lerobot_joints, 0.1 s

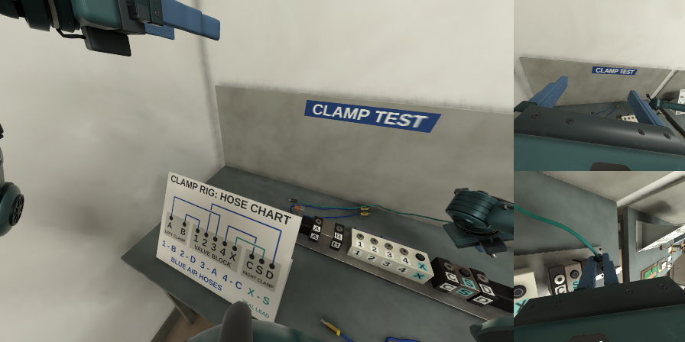R joints 49 94 -72 109 43 -88 41, 312 -629 158, -5 -71 -70, -24 -67 70, 13. L joints 82 32 -26 120 -111 78 28, 442 66 602, 67 -72 -18, -74 -68 -3, 110. Torso joints 456. Base. Camera 117 -8 580, 81 -7 -58, -9 -100 0
{"right_j1.pos": 49.4, "right_j2.pos": 94.4, "right_j3.pos": -72.0, "right_j4.pos": 109.2, "right_j5.pos": 43.3, "right_j6.pos": -87.9, "right_j7.pos": 40.8, "right_grip.pos": 12, "left_j1.pos": 82.2, "left_j2.pos": 32.3, "left_j3.pos": -26.2, "left_j4.pos": 119.8, "left_j5.pos": -110.7, "left_j6.pos": 78.1, "left_j7.pos": 27.8, "left_grip.pos": 100, "t1.pos": 455.7, "forward.pos": 0.0, "left.pos": 0.0, "turn_left.pos": 0.0}

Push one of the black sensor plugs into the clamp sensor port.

{"right_j1.pos": 49.4, "right_j2.pos": 100.0, "right_j3.pos": -76.3, "right_j4.pos": 117.2, "right_j5.pos": 37.4, "right_j6.pos": -81.0, "right_j7.pos": 64.1, "right_grip.pos": 0, "left_j1.pos": 82.4, "left_j2.pos": 32.2, "left_j3.pos": -26.2, "left_j4.pos": 119.7, "left_j5.pos": -110.6, "left_j6.pos": 78.2, "left_j7.pos": 27.8, "left_grip.pos": 100, "t1.pos": 454.7, "forward.pos": 0.0, "left.pos": 0.0, "turn_left.pos": 0.0}
